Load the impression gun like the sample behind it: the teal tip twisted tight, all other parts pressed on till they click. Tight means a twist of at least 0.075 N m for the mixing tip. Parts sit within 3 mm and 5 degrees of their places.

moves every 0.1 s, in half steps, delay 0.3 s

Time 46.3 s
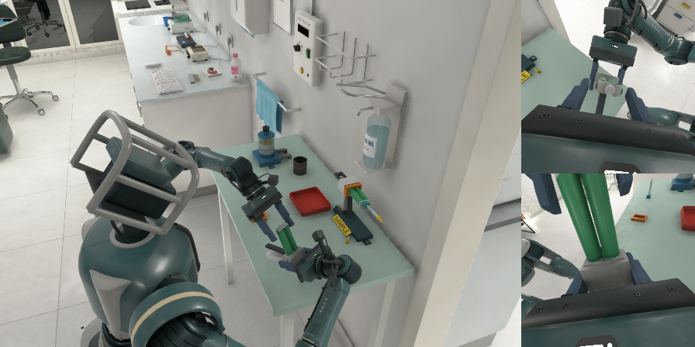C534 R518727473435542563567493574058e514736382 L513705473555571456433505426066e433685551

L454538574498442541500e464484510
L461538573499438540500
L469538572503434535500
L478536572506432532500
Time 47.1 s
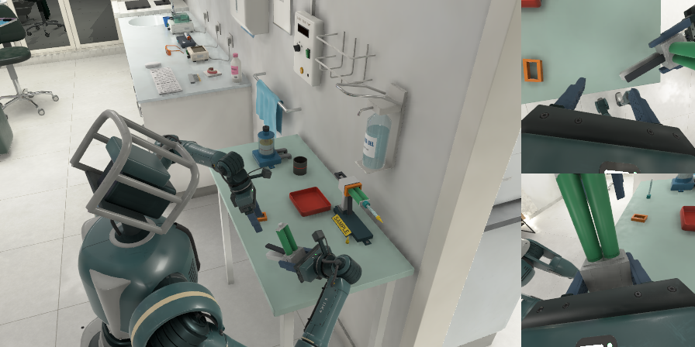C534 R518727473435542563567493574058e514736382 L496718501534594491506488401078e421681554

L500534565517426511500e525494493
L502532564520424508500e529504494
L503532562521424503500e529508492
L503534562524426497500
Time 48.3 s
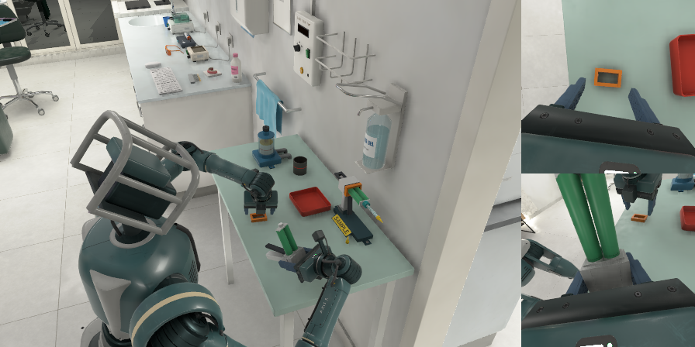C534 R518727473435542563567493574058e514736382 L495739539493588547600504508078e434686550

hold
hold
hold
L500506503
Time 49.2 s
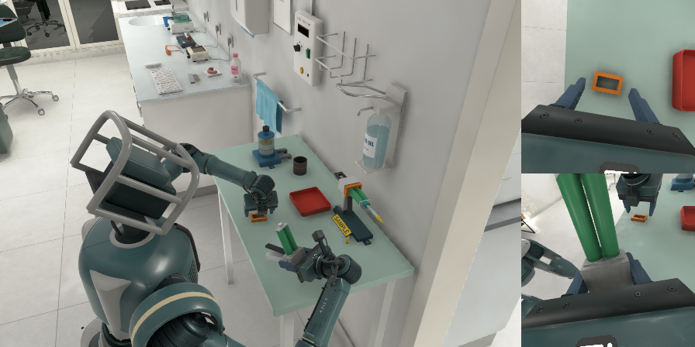C534 R518727473435542563567493574058e514736382 L495742542492587548599500516078e433687551

L499510504
L499502501
hold
L500500500499500499460
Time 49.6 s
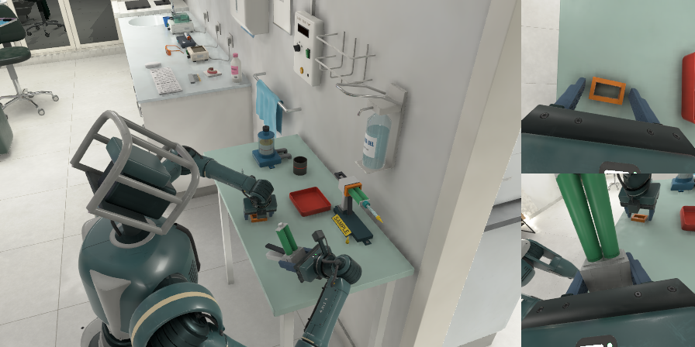C534 R518727473435542563567493574058e514736382 L494749545493587549599499516078e431690551

L500500500500500500460
L500500500500500500460
L500500500500500500460
L500500500500500500460
L500500500500500500490
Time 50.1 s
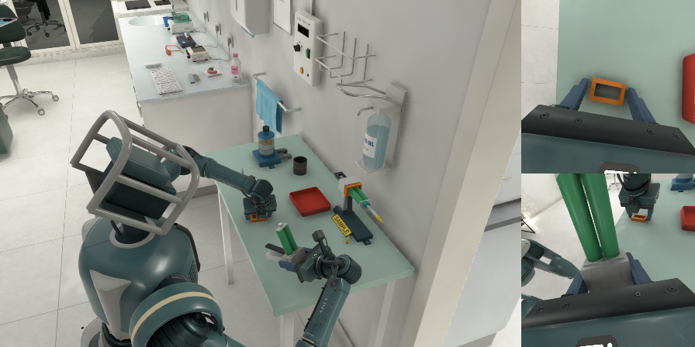C534 R518727473435542563567493574058e514736382 L494749545493587549599499516065e431690551

L500500500500500500490
L500500500500500500490
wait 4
L500490500
L500478497500502500500
L501468493496508502500
L504460487492518503500
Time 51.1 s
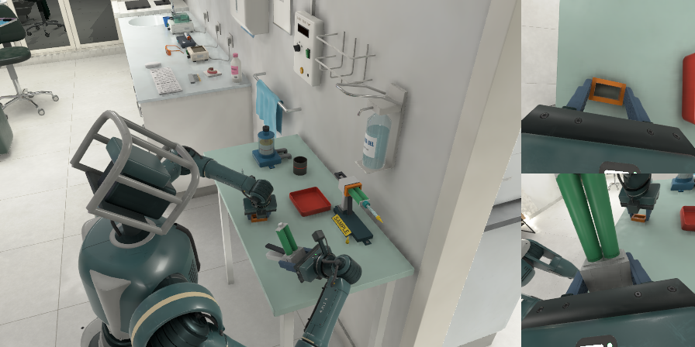C534 R518727473435542563567493574058e514736382 L494749545493587549599499516057e431690551

L506452473485534508500
L507444457478548507500e482466508
L509440446475558504500
L510440439475564501500
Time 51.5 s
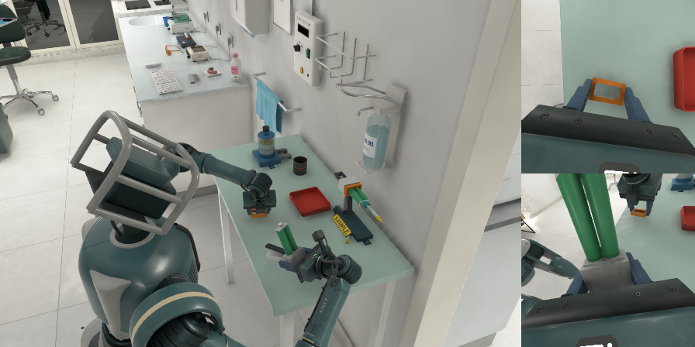C534 R518727473435542563567493574058e514736382 L495741543496589545600502506057e430688552

L511440437477568498500
L513440436480568495500
L514440437481568491500
L514442437483568489500
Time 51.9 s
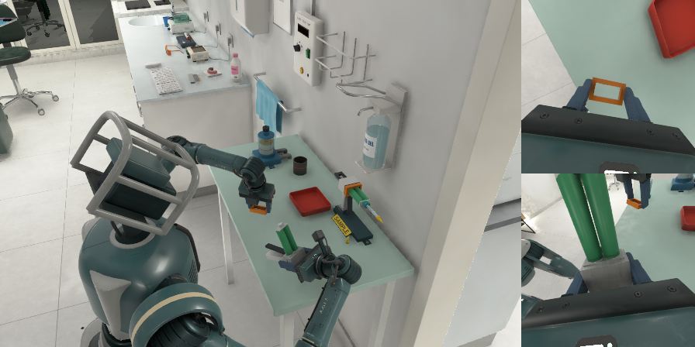C534 R518727473435542563567493574058e514737382 L497729531509596528593502462057e426682553

L514442437485568484500
L515442436488566481500
L515444436492566476500
L517446434495566473500
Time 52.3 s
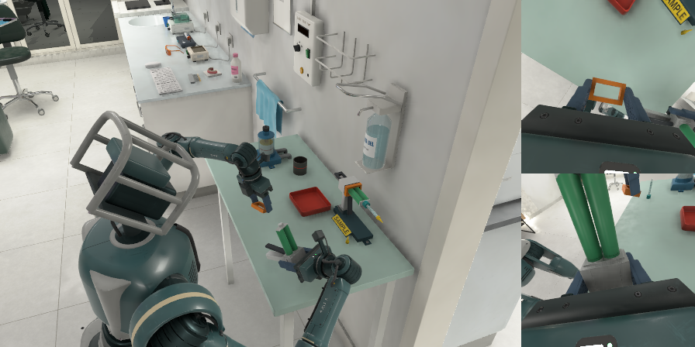C534 R518727473435542563567493574058e514737382 L499716517524597507562490422057e423679554

L517448434496564469500e497496500
L518450433497562465500
L518454433500560462500
L518460430502560459500
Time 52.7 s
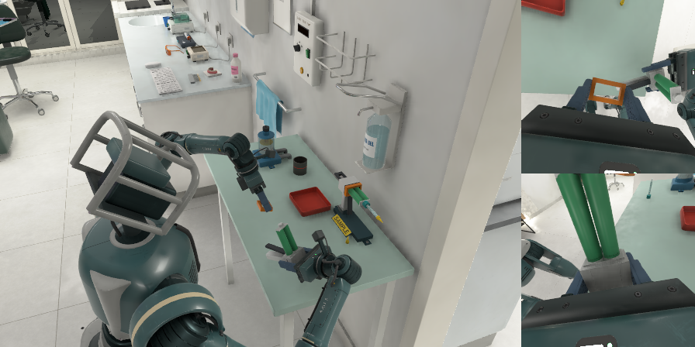C534 R518727473435542563567493574058e514737382 L502704503539591485515478404057e423678554

L519468431506556454500
L519474431506552452500
L518486435508546453500
L517498443508540459500
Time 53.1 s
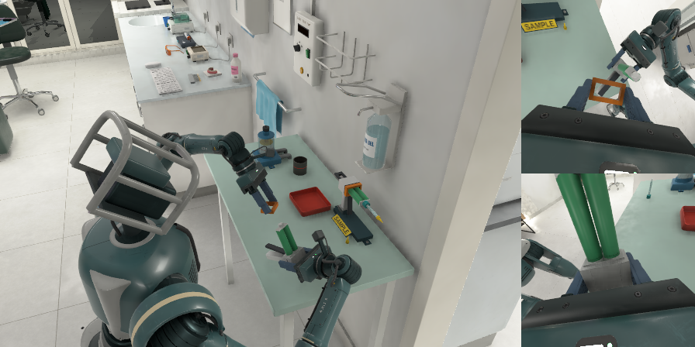C534 R518727473435542563567493574058e514736382 L506695488552578465466481408057e423679554

L514506461506528470500
L512510478502516480500
L505508491501506490500
hold
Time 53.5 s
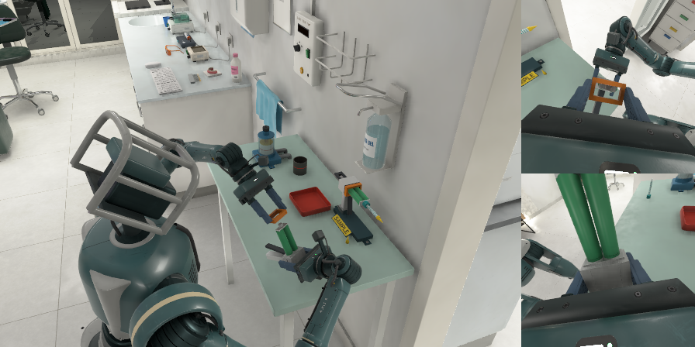C534 R518727473435542563567493574058e514736382 L510693475561561450435502424057e426684553

hold
L500500500500500500500
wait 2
L504512498
L511524497501500501500
L514528494
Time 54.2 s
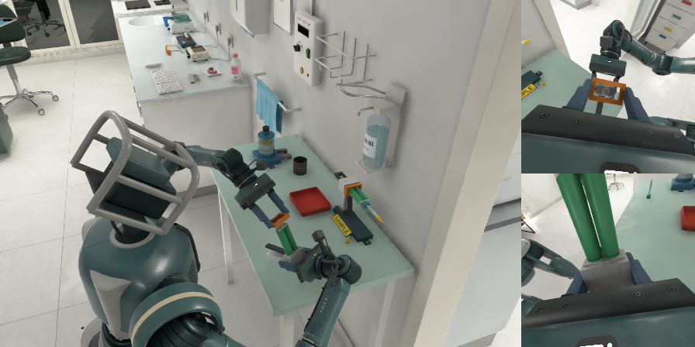C534 R518727473435542563567493574058e514736382 L511694473562558447432507427057e426687553

L511524494
L506516497
hold
hold
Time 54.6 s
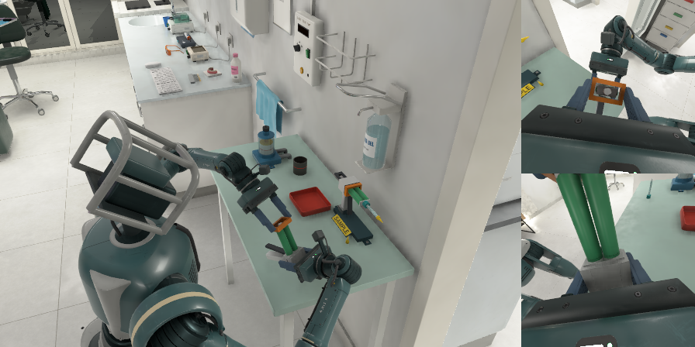C534 R518727473435542563567493574058e514736382 L513698473562558447432507427057e428689552

hold
hold
L506514497e504500498
L514532491e508508497
L522554485
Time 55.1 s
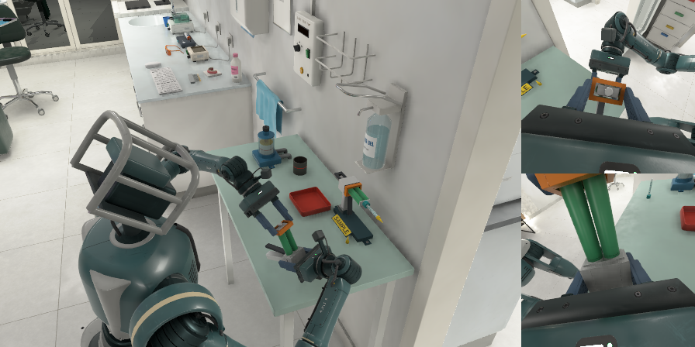C534 R518727473435542563567493574058e514736382 L513700472562558447432507427057e428690552

L527568482
L523564483
L516544488
R496490502 L511528491501500499500
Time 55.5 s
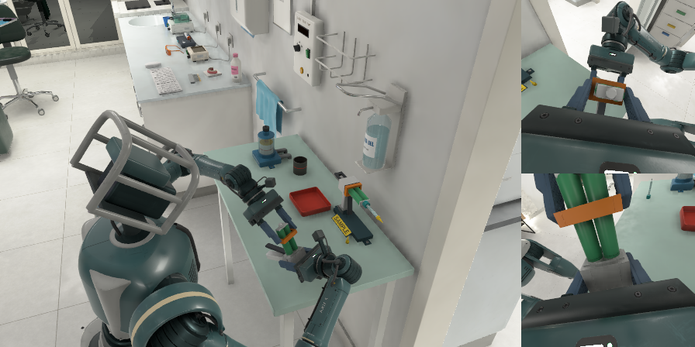C534 R518727473435542563567493574058e514736382 L517708470562558447432507427057e430692551

R493482505 L510522492
R489476506 L508524497
R486472509 L510530495
R485470511
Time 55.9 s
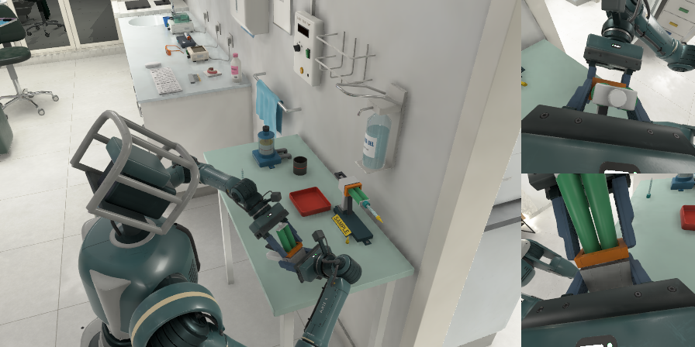C534 R518727473435542563567494574058e514736382 L520716467563557447432508427057e433698549

R485472511
R488480508 L504522498
R490490505 L501514501
R496496502 L500504503
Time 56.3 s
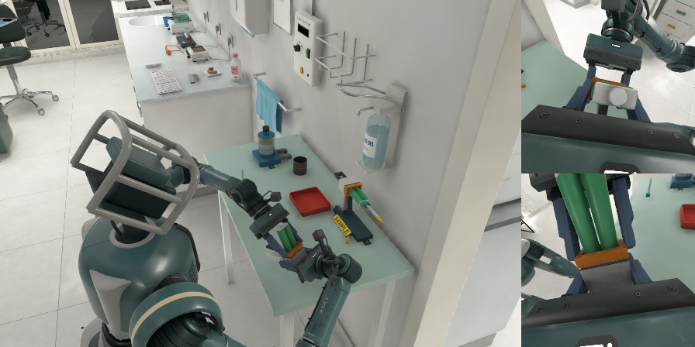C534 R518727473435543563568494573058e515736382 L520716467563556446431507428057e433698549

R500500500 L499494504
L499492504
L497494503
hold
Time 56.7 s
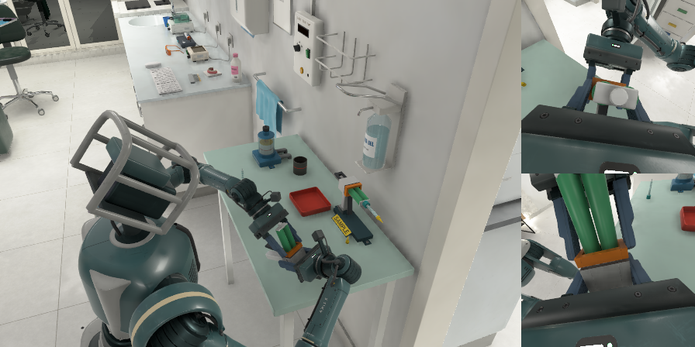C534 R517727473435541563567493574058e514736382 L520716467562557447431507428057e433698549

hold
L499496504500500500521
hold
hold
hold
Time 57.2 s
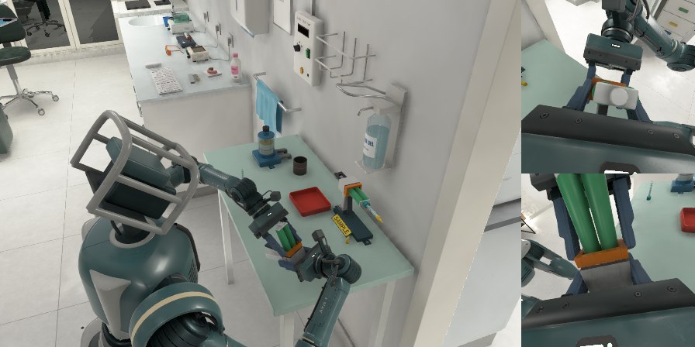C534 R517727474435541563567493574058e514736382 L520715467562558447432507427057e433698549

R500500500 L499498499
hold
hold
hold
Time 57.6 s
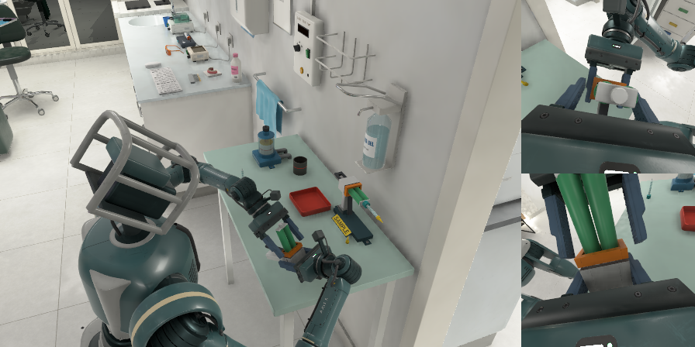C534 R518727473435542563567493574058e515736382 L520715468562558447432507427078e432698549

L492492506
L484486515
L471486525503500503500
L463488534505498507500
L454492547503494514500e448472518
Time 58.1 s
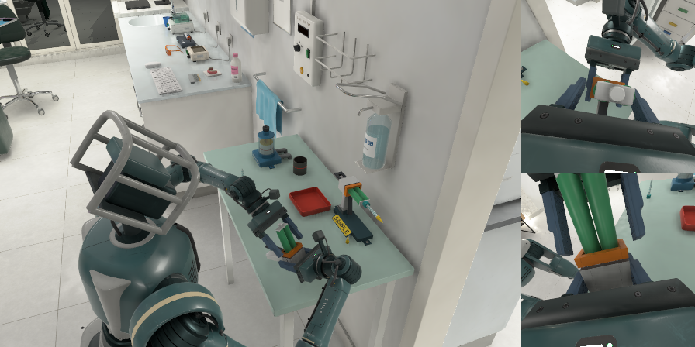C534 R518727473435542563567493574058e514736382 L518714469562558447432507427078e432697550

L446498562498488523468e434470519
L439502582494480533500
L437504596493472540500
L441508606493464543500
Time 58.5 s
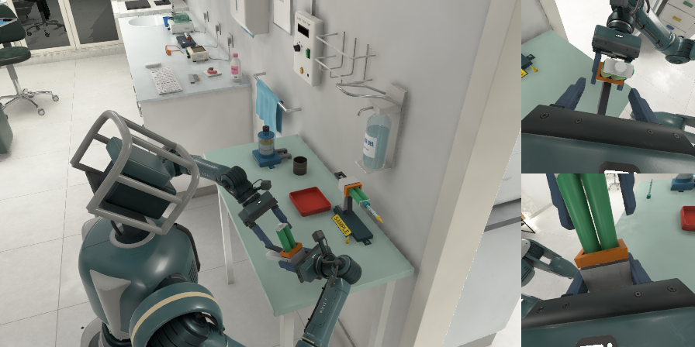C534 R518727473435542563567493574058e514736382 L510712477559563450434504425078e423693553

L450510609492460544500
L458512611492456544500
L466514612492452544500
L471514615495450541500
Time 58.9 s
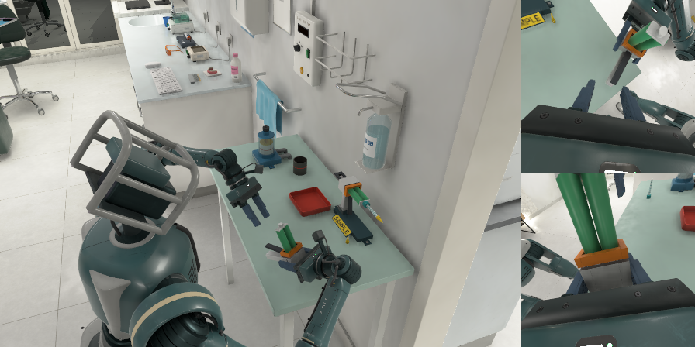C534 R518727473435542563567493574058e515736382 L498713498549577459454483413046e407688555

L474514614496448540500
L478516613499444540500e504490501
L483516614500442538500e511486502
L485516614502440534500
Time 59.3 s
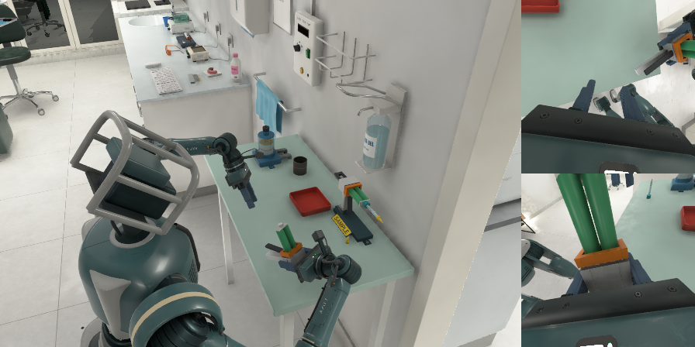C534 R518727473435542563567493574058e515736382 L491716522536588470494470405046e399685555

L487514612504440531500
L488516614506438529500
L488514614507436528500
L487514612508436524500
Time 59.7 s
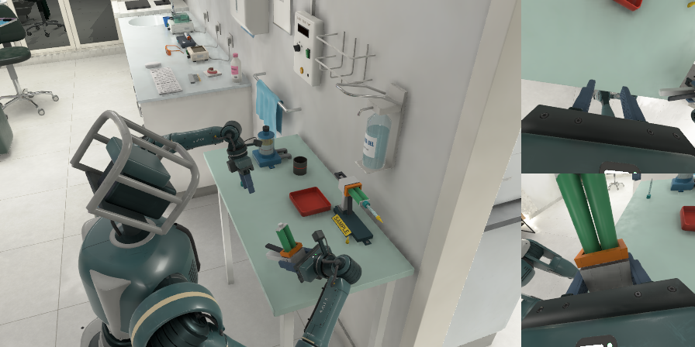C534 R518727473435542563567493574058e515736382 L487719547521596482542475413046e401683555

L485514611510434522500
L484516610509434519500
L482516603511438515500
L481516589508444510500
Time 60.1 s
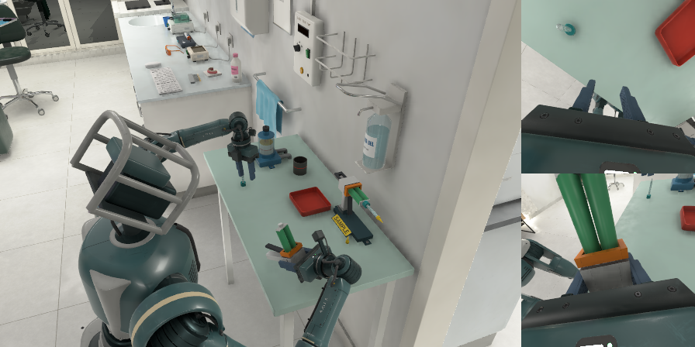C534 R518727473435542563567493574058e514736382 L484722571508599494581490442046e407682556

L482514570504450504500
L487516547504464501500
L490518529503476500500
L496512513
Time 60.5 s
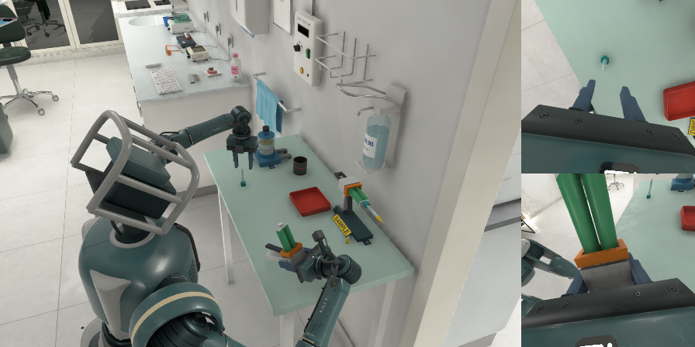C534 R518727473435542563567493574058e514736382 L481724591500600500598500482046e415682555

L500504503501496499500
hold
hold
hold
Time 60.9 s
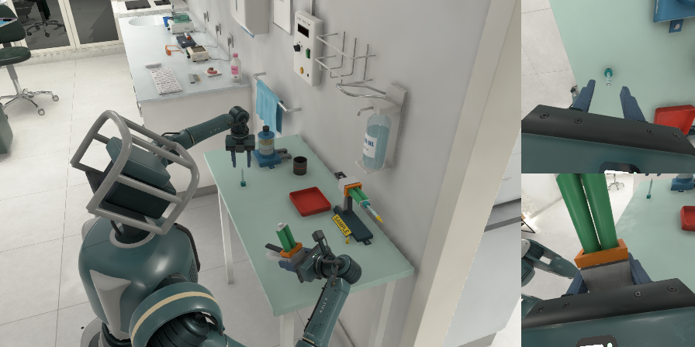C534 R518727473435542563567493574058e514736382 L479727597500600501600500497046e417682555

L500512500
L500526500
L500550500
L501568501499500501494
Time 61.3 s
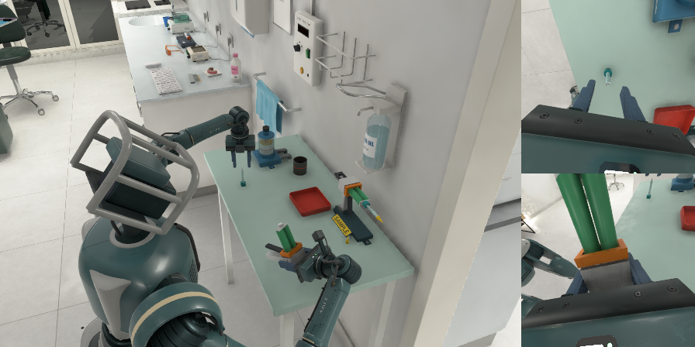C534 R518727473435542563567493574058e514736382 L479727596500600501600500497046e416683555

L501574501
L501570499
L500552500501500499494
L500534500
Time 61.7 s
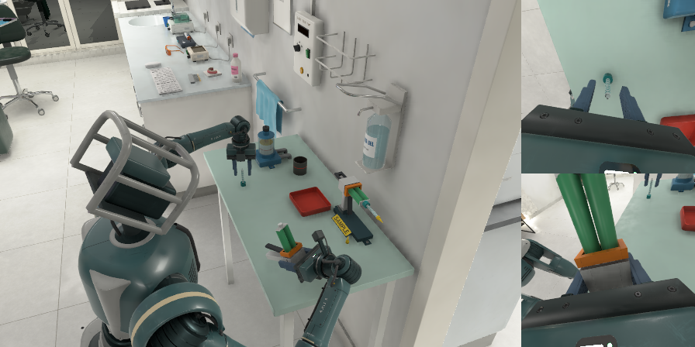C534 R518727473435542563567493574058e515736382 L479739597499600500600501497040e416686555

L500516500
hold
hold
L500498500500500500494
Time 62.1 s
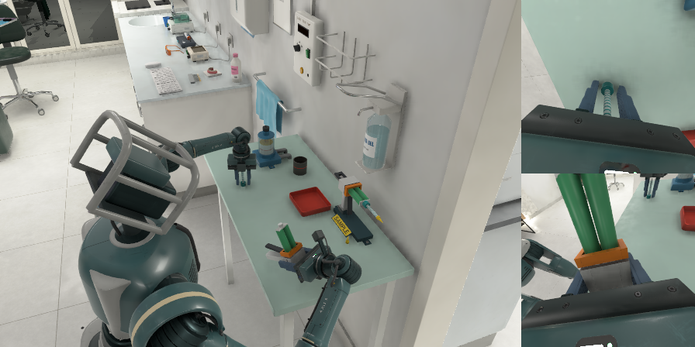C534 R518727473435542563567493574058e515736382 L479749596500600501600500497034e416690554

hold
L500500500500500500494
hold
L500500500500500500494
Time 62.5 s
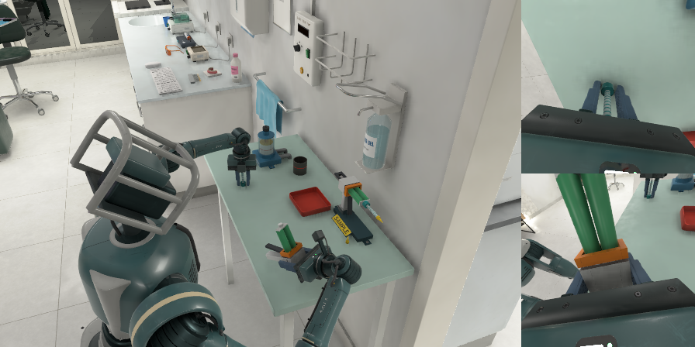C534 R518727473435542563567493574058e514736382 L479749596500600501600500497028e416691554

hold
hold
hold
L500486500500500500494
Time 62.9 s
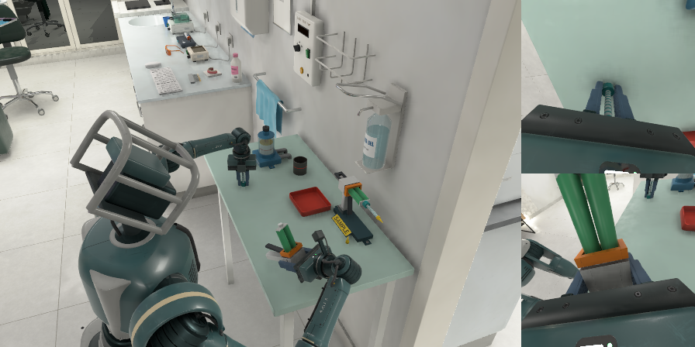C534 R518727473435542563567493574058e514736382 L479749596500600501600500497021e416691554

L500472494
L503456476
L506446452
L512440422e473474505
L517438399497502500500
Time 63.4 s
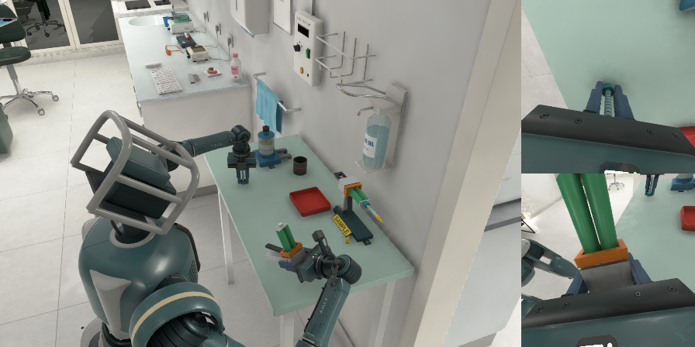C534 R518727473435542563567493574058e515736382 L479746595500600501600500497020e416690555

L520440386496502496500
L523446383493500493500
L526448380491500492500
L527452378491502489500
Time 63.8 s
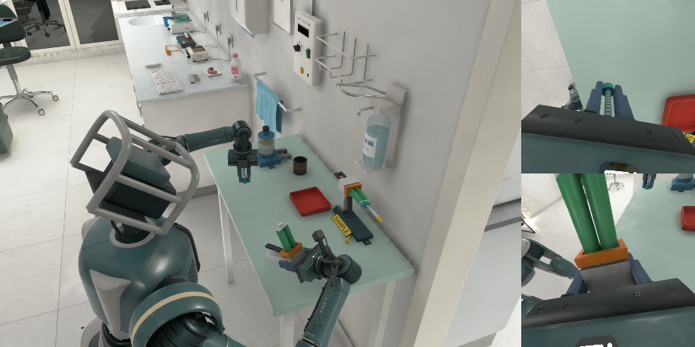C534 R518727473435542563567493574058e514736382 L482733578501600501600499497020e410685555

L528452377490502488500
L530454378488502486500
L533454378487502485500
L534454377487502485500e531488499
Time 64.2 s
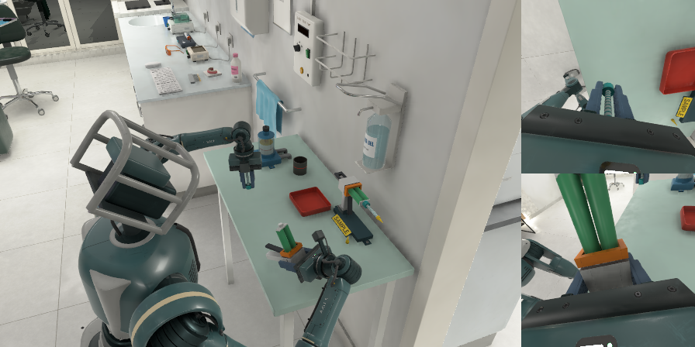C534 R518727473435542563567493574058e514736382 L487722552508600496600492496020e409683556

L534456377488502484500e537486495
L535456378488502484500e546486494
L537456379487502485500
L540452379488502484500
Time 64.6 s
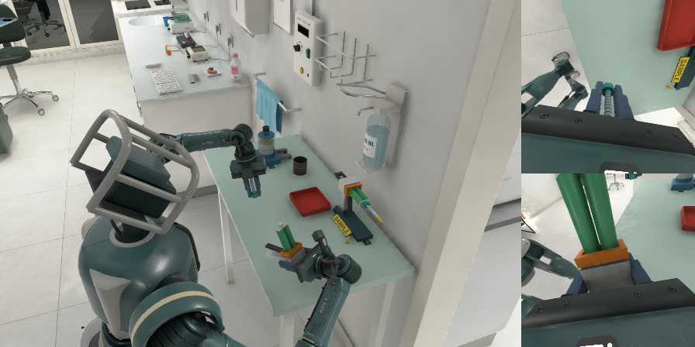C534 R518727473435542563567493574058e514736382 L493712526518598488598481496020e413681555

L538452381489502485500
L538454384491502486500
L539460392491500489500
L535466405494500492500
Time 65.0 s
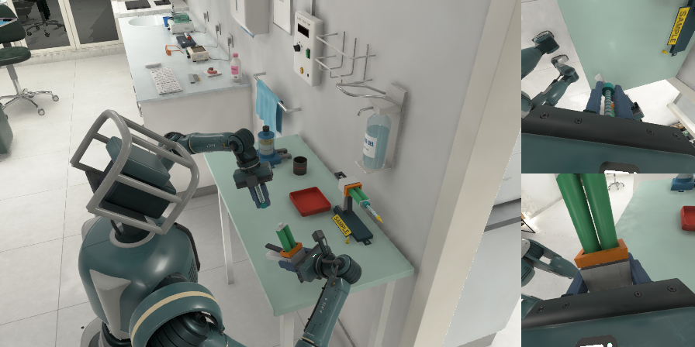C534 R518727473435542563567493574058e514736382 L501703500529593480595470497020e425679553

L527480432
L518494460
L509500484
hold
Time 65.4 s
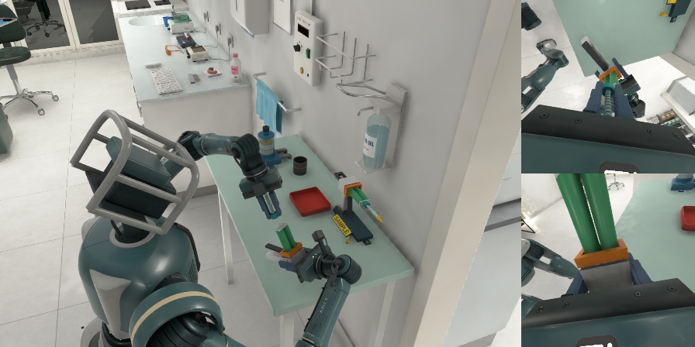C534 R518727473435542563567493574058e514736382 L508695478535590475593463498020e442674547

hold
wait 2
L504510498499502499500
L507518495
L510522495
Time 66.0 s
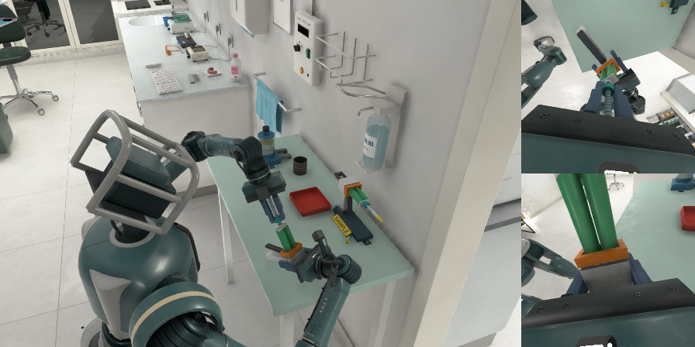C534 R518727473435542563567493574058e514736382 L510695475536590475593463498020e446673544

L507520495
L504514496
hold
hold
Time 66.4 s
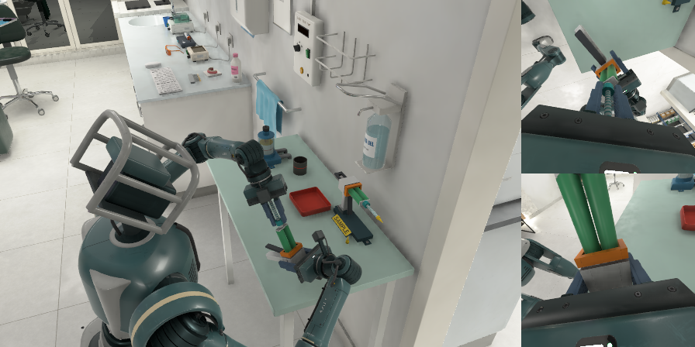C534 R518727473435542563567493574058e514736382 L511697474536590474593462498020e447675544

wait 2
L501504499508522494500
L501504499518546486500
L501504499527568482500
L501502499533582479500
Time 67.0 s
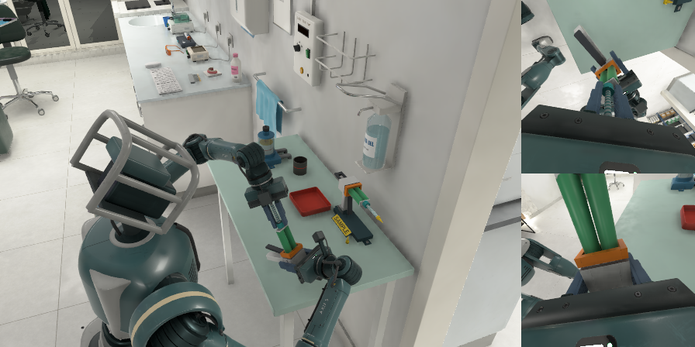C534 R518728473435542563567493574058e514736382 L512699474536590474593462498020e447675544

L501502499536588476500
L501504499536590476500e500496500
L500504497536590476500
L500504497537590474500
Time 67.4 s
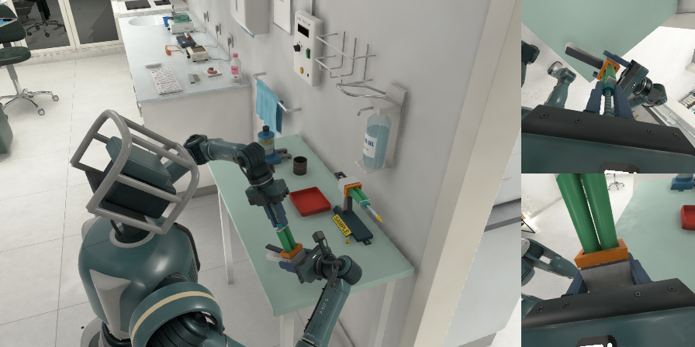C534 R518728473435542563567493574058e514736382 L512699474535590474576457451020e448676543

L500502497537592474500
L501504499536592476500
L501504499536590476500
L500504497537590474500
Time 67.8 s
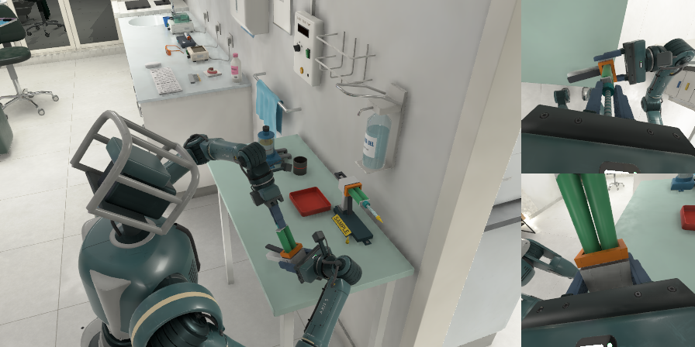C534 R518728473435542563567493574058e514736382 L512699474535590475520467408020e448675543

L500504497537590474500
L499504499537590474500
L500504500537590474500
L500504500539590476500
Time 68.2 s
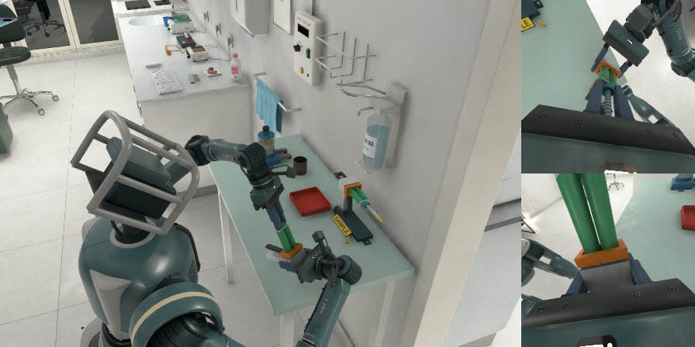C534 R518728473435542563567493574058e514736382 L512699474535591476454494412020e449676542

L500504500539590476500
L501504499537590474500
L500504500536590476500
L500504500536588476500
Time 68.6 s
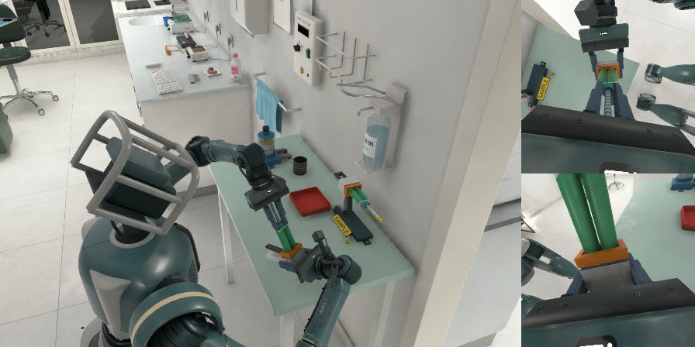C534 R518728473435542563567493574058e514736382 L512699474535591477411525461020e449677542

L500504500530574479504
L500502500522554485500
L499498501512530492500
L496494502
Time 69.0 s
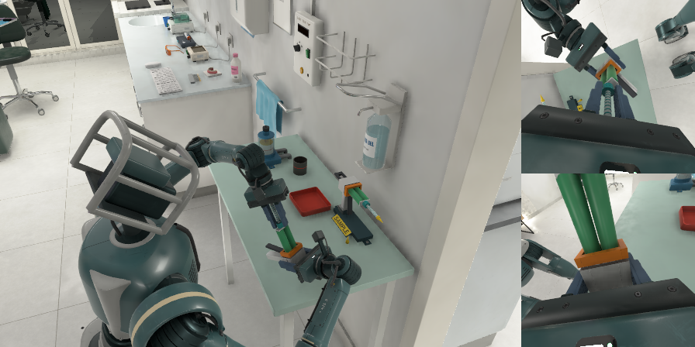C534 R518727473435542564568493573058e514736382 L512699474537590477414542529022e449677542

hold
L499496501
hold
hold
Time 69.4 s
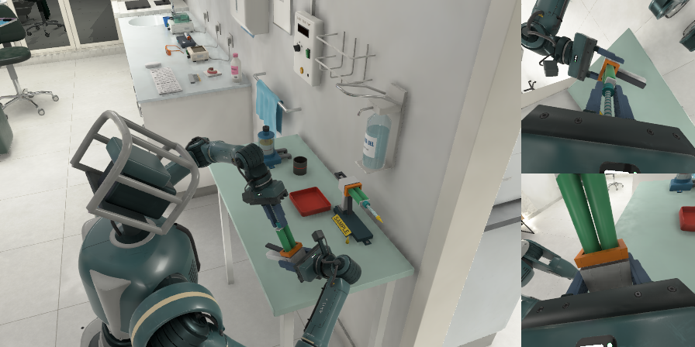C534 R517727474435542564568493573058e514736382 L512698474537590477427543553021e449678543

hold
L497496500501502499526
hold
hold
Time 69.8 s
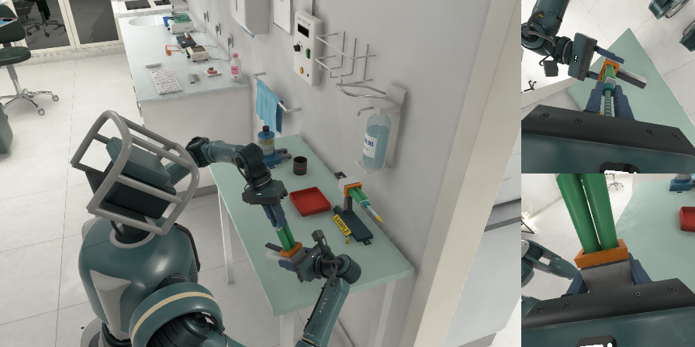C534 R517727474435542564568493573058e514736382 L512698474537590477427543553020e449678543

L500500500
hold
hold
hold
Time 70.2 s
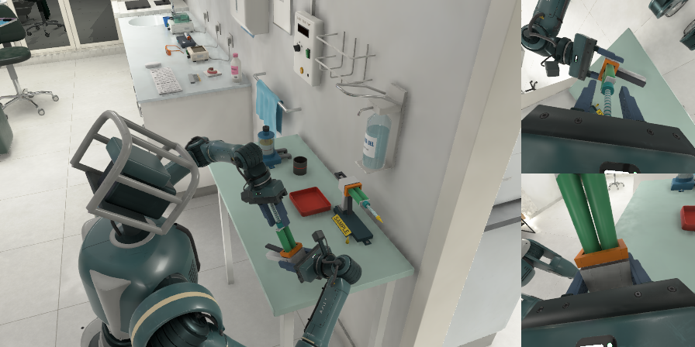C534 R518727473435542563567493574058e515736382 L511698474537590477428544553046e449677543

hold
L494488503
L490478508
L494472516497492503500
L504476525492482506500
L519488539486466509500
